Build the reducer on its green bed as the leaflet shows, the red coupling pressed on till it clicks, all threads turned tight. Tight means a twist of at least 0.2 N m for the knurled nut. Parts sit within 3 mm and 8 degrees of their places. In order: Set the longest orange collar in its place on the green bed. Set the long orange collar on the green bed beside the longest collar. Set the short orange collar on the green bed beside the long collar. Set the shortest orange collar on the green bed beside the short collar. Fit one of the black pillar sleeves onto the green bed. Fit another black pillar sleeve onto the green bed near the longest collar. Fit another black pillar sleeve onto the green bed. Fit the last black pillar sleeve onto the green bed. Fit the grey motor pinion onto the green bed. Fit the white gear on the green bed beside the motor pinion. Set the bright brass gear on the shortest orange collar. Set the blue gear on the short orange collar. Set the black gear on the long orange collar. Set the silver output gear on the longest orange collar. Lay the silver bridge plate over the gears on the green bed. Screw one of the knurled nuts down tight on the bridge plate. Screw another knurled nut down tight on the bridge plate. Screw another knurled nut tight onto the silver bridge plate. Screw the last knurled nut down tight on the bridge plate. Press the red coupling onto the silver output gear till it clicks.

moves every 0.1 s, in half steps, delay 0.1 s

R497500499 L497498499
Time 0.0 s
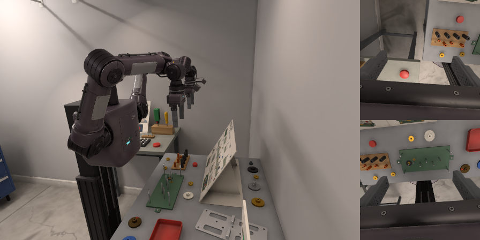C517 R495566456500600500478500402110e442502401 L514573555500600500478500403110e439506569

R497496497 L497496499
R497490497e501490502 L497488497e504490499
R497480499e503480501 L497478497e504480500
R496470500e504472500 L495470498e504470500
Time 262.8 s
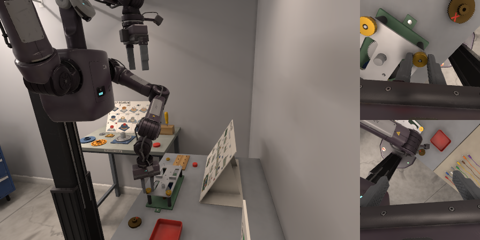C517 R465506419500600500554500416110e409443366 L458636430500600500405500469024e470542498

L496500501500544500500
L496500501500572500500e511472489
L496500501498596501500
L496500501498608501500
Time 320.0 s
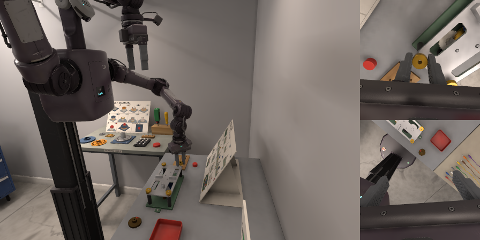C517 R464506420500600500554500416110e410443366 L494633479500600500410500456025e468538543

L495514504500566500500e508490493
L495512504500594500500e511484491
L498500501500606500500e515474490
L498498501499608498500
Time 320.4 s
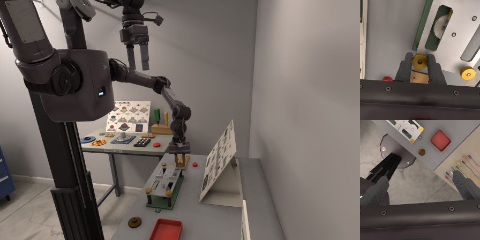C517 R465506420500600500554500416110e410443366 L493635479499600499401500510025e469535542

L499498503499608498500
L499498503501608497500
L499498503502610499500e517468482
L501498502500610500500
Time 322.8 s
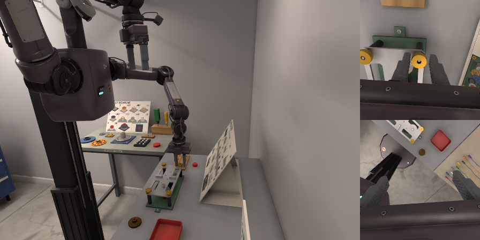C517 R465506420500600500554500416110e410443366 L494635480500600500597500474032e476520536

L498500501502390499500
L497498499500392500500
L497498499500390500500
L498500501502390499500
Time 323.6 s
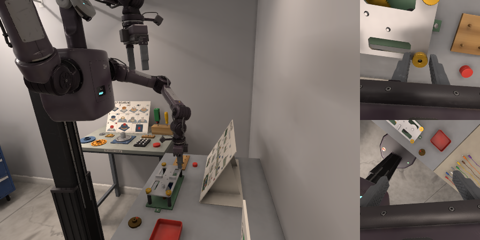C517 R465506420500600500554500416110e410443366 L494635480500600500516500599032e469534542

L497500499502392499500
L497498499500392500500
L497498499500390500500
L498500501500390500500
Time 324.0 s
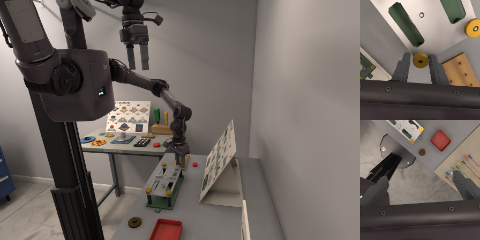C517 R465506420500600500554500416110e409443366 L494635479500600500430500571032e467539543

L498500501500392500500
L498498501502392499500e492516497
L498498501502390499500e499506496
L497500499500390500500e500504496
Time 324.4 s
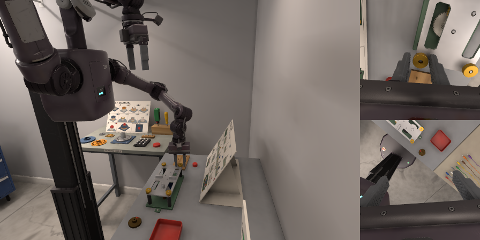C517 R465506420500600500554500416110e409443366 L494635480500600500400500496032e464544543

L498500501500390500500e501500497
L498498501500390500500e501500497
L498498501500392500500e501498497
L498498501500392500500e501502497
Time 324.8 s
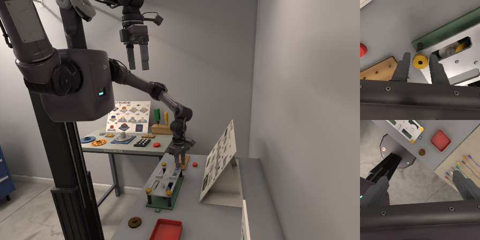C517 R465506420500600500554500416110e409443366 L494635480500600500437500423032e464544543

L497498499500390500500
L496498500500394500487
L498500501500416500500
L498500501500444500500
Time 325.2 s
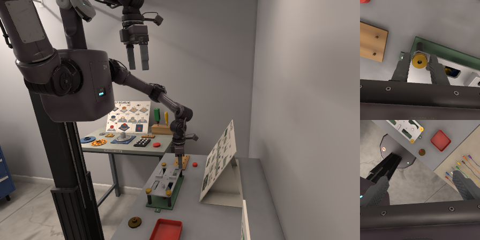C517 R465506420500600500554500416110e409443366 L494635480500600500511500401032e462547543

L497498499500472500500
hold
hold
L497498499500500500495
hold
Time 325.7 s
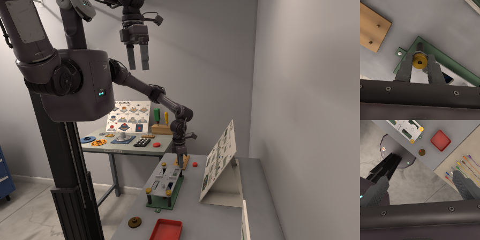C517 R465506420500600500554500416110e409443366 L494635480500600500529500404023e461549543

hold
L497498499500520500500e507490497
L497498499500546500500
L497498499500574500500
L497498499500596500500
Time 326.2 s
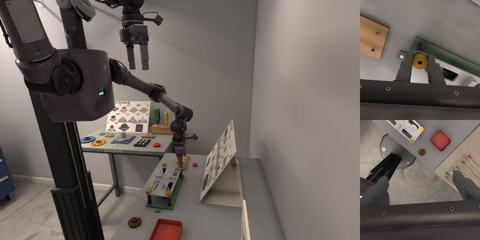C517 R465506420500600500554500416110e409443366 L494635480500600500513500401023e462547543

L498498501500606500500
L498498501500610500500e516474498
L498498501500610500500
L498498501500610500500
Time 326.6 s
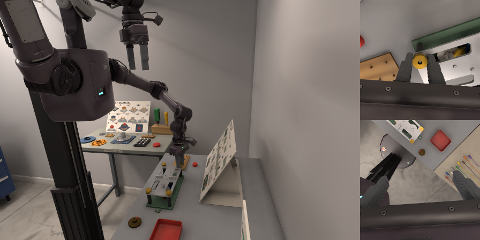C517 R465506420500600500554500416110e409443366 L494636479500600500432500427023e465543543

L498498501498610501500
L499498503498608501500e517472495
L499498503500608500500
L499498503500610500500
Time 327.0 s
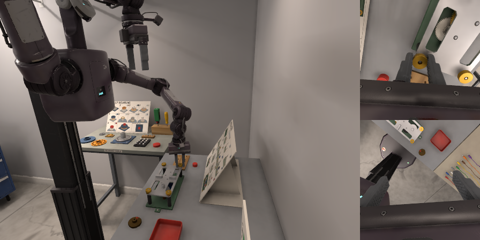C517 R465506420500600500554500416110e409443366 L493636479500600500400500491023e468537543

L501498502500610500500
L501498502500610500500
L501498502500608500500e516468487
L501498502500608500500
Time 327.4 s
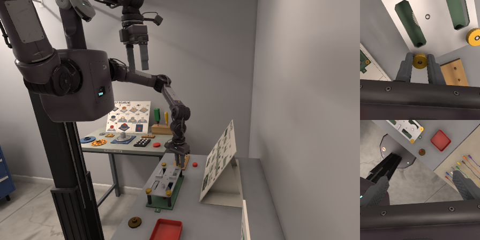C517 R465506420500600500554500416110e409443366 L493636479500600500427500568023e471532541

L501498502500610500500
L503498501500610500500
L503498501500608500500
L502498499499608498500e515464479
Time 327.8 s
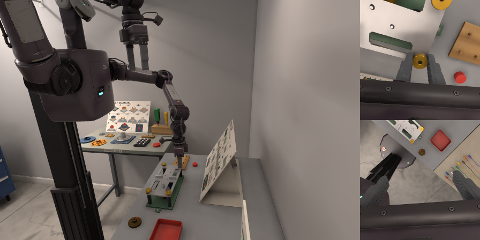C517 R465506420500600500554500416110e410443366 L493636480500600500512500599023e474526538

L502498499498610501500
L502498499498610501500
L502498499497608499500e505486491
L502498499497608499500e501500497
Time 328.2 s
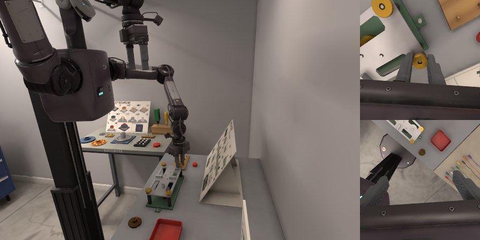C517 R465506420500600500554500416110e410443366 L493636480500600500575500566023e476519534

L502498499498610501500e500500500
L501498497498610501500e499504498
L499498498498608501500e498508501
L499498498498604501510
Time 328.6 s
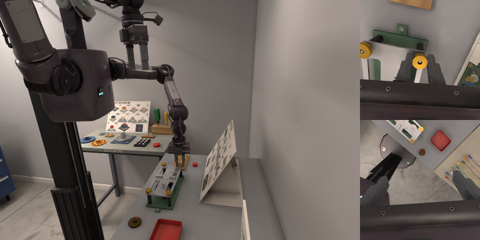C517 R465506420500600500554500416110e409443366 L493636480500600500598500478023e477518534

L499498498500584500509
L499498498500554500500
L499498498498508501500
L499498498500466500500
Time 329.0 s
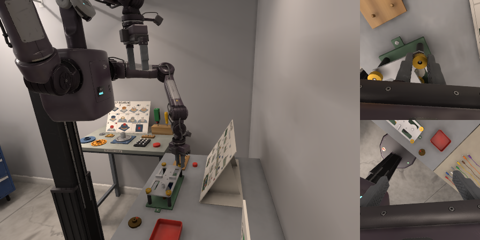C517 R465506420500600500554500416110e410443366 L494636480500600500574500432030e477516532

L496500501500428500500
L496500501500402500500
L497500503500394500500
L496498501502392499500
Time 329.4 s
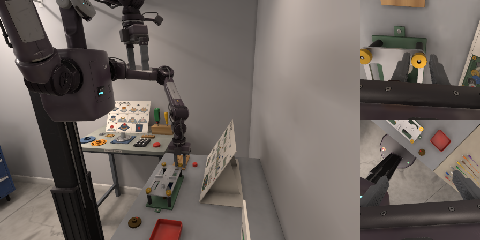C517 R465506420500600500554500416110e410443366 L494636479500600500597500475032e476520535

L498498501502390499500
L498500501500390500500
L497500499500392500500
L498498501502392499500
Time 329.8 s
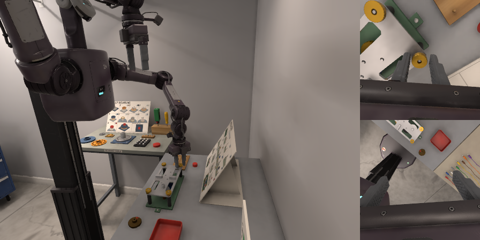C517 R465506420500600500554500416110e410443366 L494636480499600500584501555032e473527539

L498498501502390499500
L498500501499390498500
L498500501499392498500
L496500500500392500500
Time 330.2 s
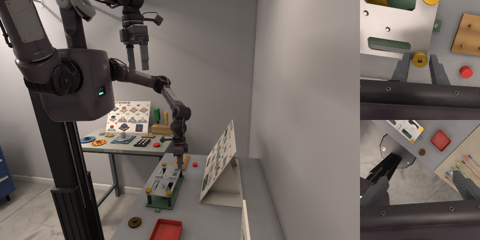C517 R465506420500600500554500416110e410443366 L494636480500600500505500600032e470534542

L497498499502390499500e492522497
L497498499502390499500
L497498499500392500500
L498500501500392500500
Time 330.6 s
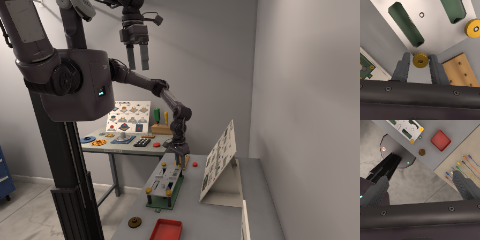C517 R465506420500600500554500416110e409443366 L494636479500600500429500571032e467539543

L498500501500390500500
L498500501500390500500
L498498501500390500500e494514496
L498498501500392500500e503500497
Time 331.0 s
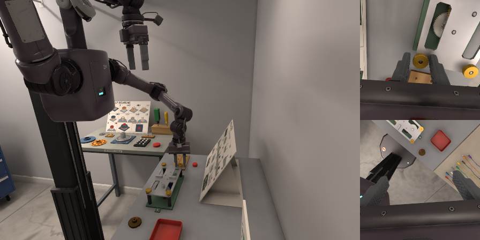C517 R465506420500600500554500416110e409443366 L494636480500600500400500495032e463545543

L498498501502392499500e502500495
L498498501500390500500e502500495
L497500499500390500500e501500497
L498500501500392500500e501500497
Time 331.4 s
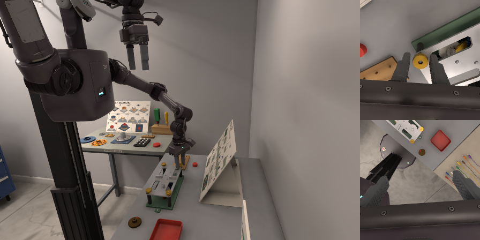C517 R465506420500600500554500416110e409443366 L494636480500600500437500423032e463545543

L496498500500392500500
L496498501500394500486
L498498501500416500500e494512496
L498498501500444500500
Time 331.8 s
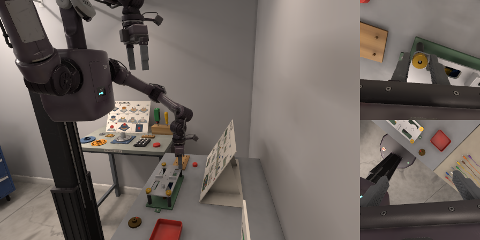C517 R465506420500600500554500416110e409443366 L493636480500600500511500401032e462547543

L499498498500472500500
L497500499500490500500
hold
hold
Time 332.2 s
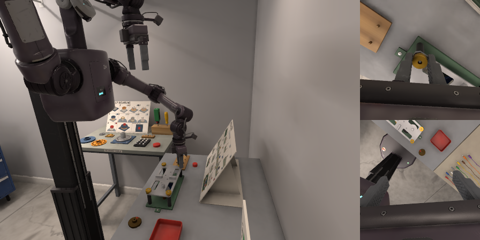C517 R465506420500600500554500416110e409443366 L494636480500600500530500405025e461548543

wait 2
L497500499500522500500
L497500499500546500500
L497500499500574500500
L497500499500598500500
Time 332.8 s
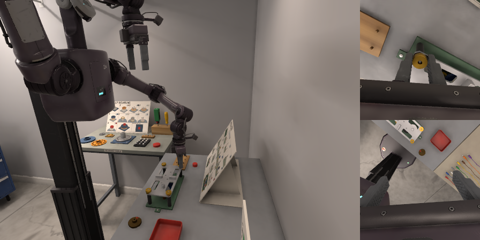C517 R465506420500600500554500416110e410443366 L494636480500600500519500402025e462547543

L498500501500606500500e516476498
L498500501500608500500
L498500501500610500500
L498500501500610500500
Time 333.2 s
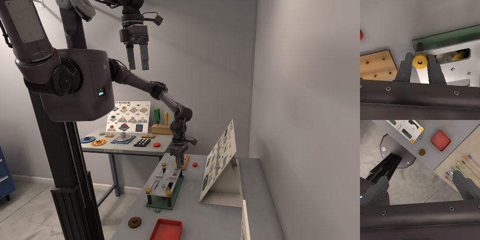C517 R465506420500600500554500416110e410443366 L494636479500600500440500420025e465543543

L498500501500608500500e516474496
L498500501498608501500
L499500503500610500500
L499500503500610500500
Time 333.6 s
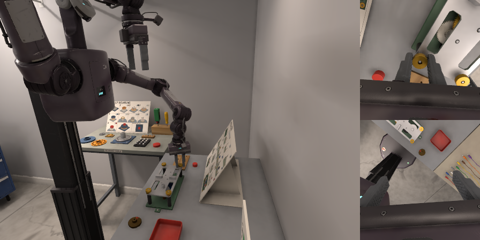C517 R465506420500600500554500416110e410443366 L493636479500600500400500491025e468538542

L501500502500608500500e517472489
L501500502500610500500
L501500502500610500500
L501500502500608500500
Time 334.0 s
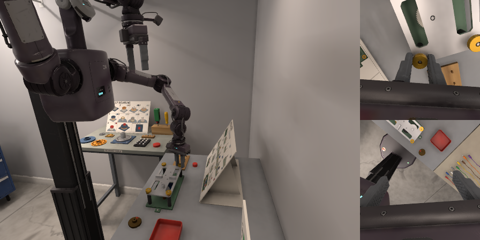C517 R465506420500600500554500416110e409443366 L493636479500600500420500560024e471532541

L501500502500608500500e515470483
L503500501500610500500
L503500501499610498500
L502500499499608498500
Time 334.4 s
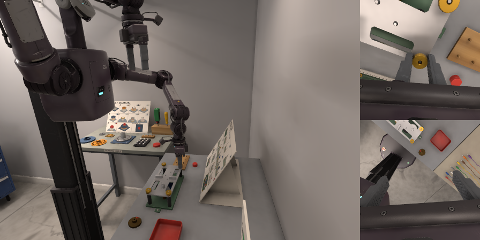C517 R465506420500600500554500416110e410443366 L493636480499600500502500600024e474525538

L502500499500608500500
L502500499498610501500
L502500499497610499500e507482486
L502500499499610498500e501498497
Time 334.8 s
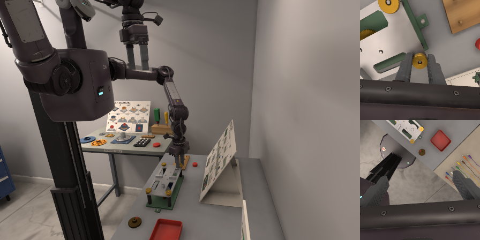C517 R465506420500600500554500416110e410443366 L493636480499600500575500566024e476520535

L500500500499608498500e501498497
L500500500497608499500e502498495
L500500500500610500500e499506498
L500500500500606500510
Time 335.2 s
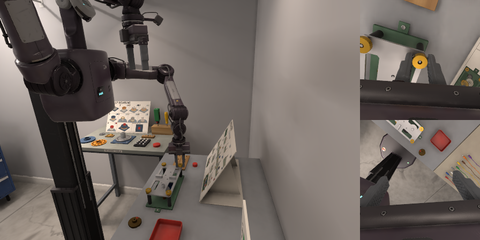C517 R465506420500600500554500416110e409443366 L493636480500600500599500489024e477518534

L500500500500584500508
L500500500500554500500
L500500500500508500500
L500500500500466500500
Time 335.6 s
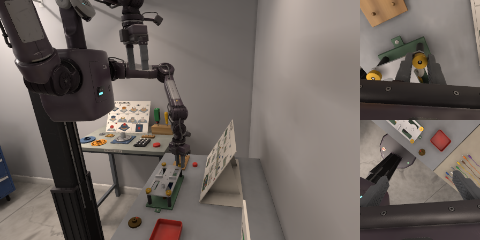C517 R465506420500600500554500416110e410443366 L493636480500600500574500432024e477516532

L497498499500428500500
L496498501500402500500
L496498501500392500500
L496500501502392499500
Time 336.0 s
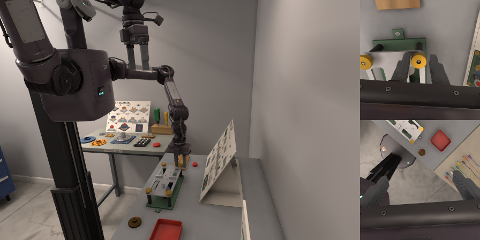C517 R465506420500600500554500416110e409443366 L494636479500600500594500465032e476520535

L497500499502392499500
L499498498499390498500
L498498501499390498500
L496500501500392500500
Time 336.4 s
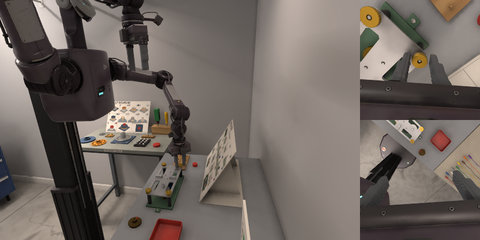C517 R465506420500600500554500416110e409443366 L494636479500600500584500555032e473527539

L498500501500392500500
L498500501502390499500
L497498499502390499500
L497498499500392500500
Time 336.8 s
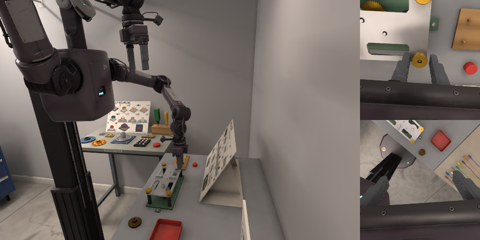C517 R465506420500600500554500416110e409443366 L494636480500600500526500597032e470534542

L498500501500392500500e490520502
L498500501500390500500
L497498499500390500500
L496500500500392500500
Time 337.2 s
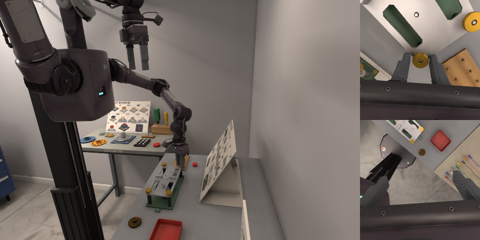C517 R465506420500600500554500416110e409443366 L494636480500600500446500584032e467539543

L498498501502392499500
L498498501502390499500
L498500501500390500500e490518497
L498500501500390500500e499502498
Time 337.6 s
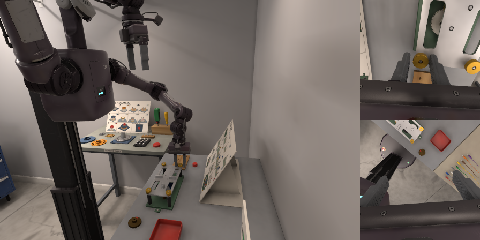C517 R465506420500600500554500416110e409443366 L494636480500600500400500506032e463545543

L498498501500390500500
L499498498500392500500e503498497
L497500499500392500500
L497498499502390499500e505498496
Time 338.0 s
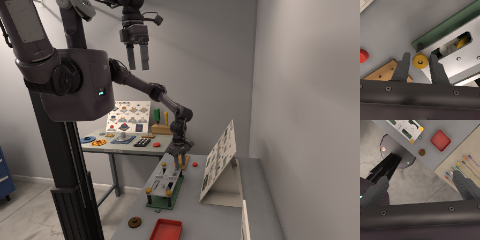C517 R465506420500600500554500416110e410443366 L494636480500600500429500430032e463546543

L496498501500390500500
L498496501500396500486e495510498
L496500501500418500500
L498500501500444500500
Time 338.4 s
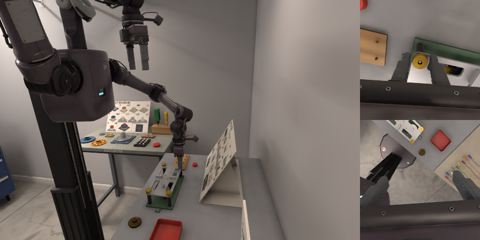C517 R465506420500600500554500416110e409443366 L494636480500600500503500400032e462547543

L498498501500470500500
L497498499
hold
hold
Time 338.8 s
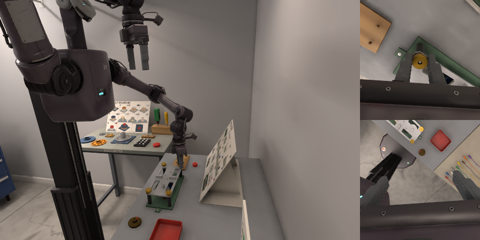C517 R465506420500600500554500416110e409443366 L494636480500600500530500404025e461549543

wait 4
L497498499
hold
hold
L497498499500520500500
L497498499500544500500
L497498499500574500500
L497498499500598500500
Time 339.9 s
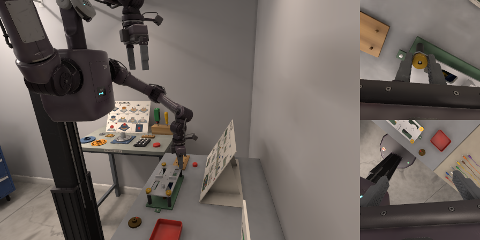C517 R465506420500600500554500416110e409443366 L494636480500600500513500401025e461548543

L497498499500606500500e518474497
L497498499500608500500
L497498499500610500500
L497498499500610500500
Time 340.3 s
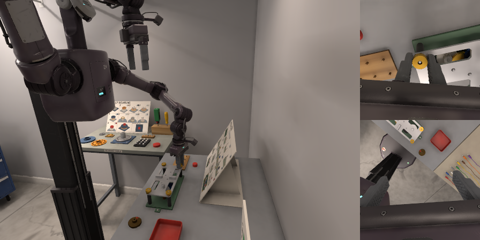C517 R465506420500600500554500416110e409443366 L494636479500600500448500414025e465543543

L498498501500608500500e515474494
L498498501498608501500
L498498501498610501500
L498498501500610500500
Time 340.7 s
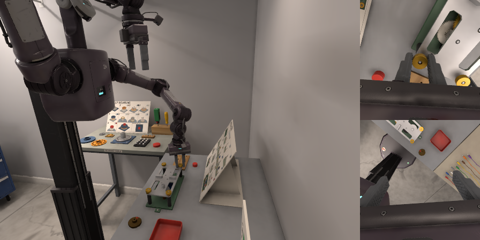C517 R465506420500600500554500416110e410443366 L493636479500600500400500491025e468538542

L498498501500610500500e519470488
L498498501500610500500
L500498500500608500500
L500498500500608500500
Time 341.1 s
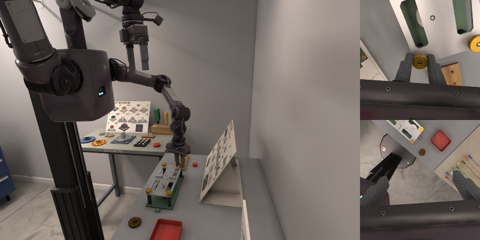C517 R465506420500600500554500416110e409443366 L493636479500600500427500568025e471532541

L500498500500610500500
L500498500500610500500e516468481
L500498500500608500500
L500498500500608500500
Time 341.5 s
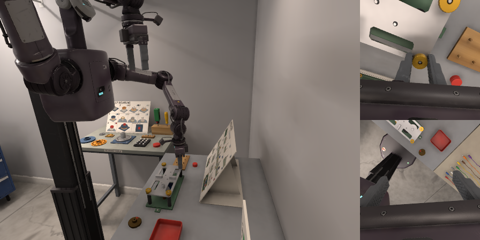C517 R465506420500600500554500416110e409443366 L493636480500600500502500600025e474526538

L499498498500610500500
L499498498498610501500
L499498498498610501500e506484489
L499498498498610501500e501498497
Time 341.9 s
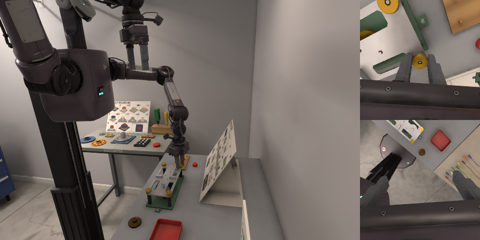C517 R465506420500600500554500416110e410443366 L493636480500600500568500573025e476520534

L499498498498608501500e499502503
L499498498498608501500e501496497
L499498498498610501500e501498497
L499498498500606500510
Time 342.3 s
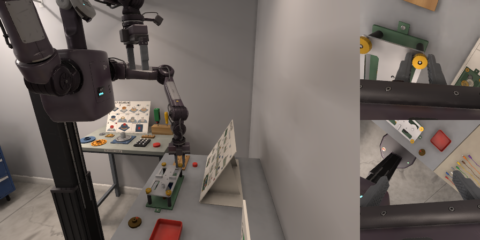C517 R465506420500600500554500416110e409443366 L493636480500600500599500489025e477519534

L499498498500582500507
L497498499498554501500
L497498499498510501500
L498500501500466500500
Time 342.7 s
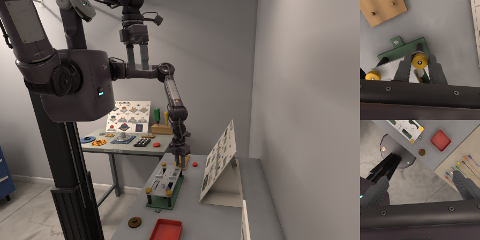C517 R465506420500600500554500416110e409443366 L493636480500600500576500435027e477516532

L496500501502428499500
L496498501500402500500
L496500501500392500500
L498500501500390500500
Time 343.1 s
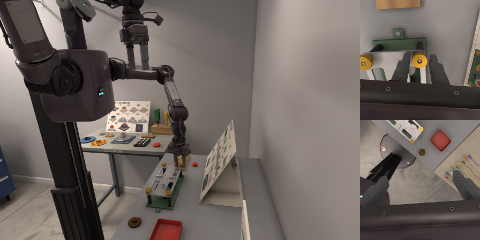C517 R465506420500600500554500416110e409443366 L493636479500600500597500474032e476520535

L498498501500390500500
L498498501500392500500
L498500501500392500500
L498500501502390499500
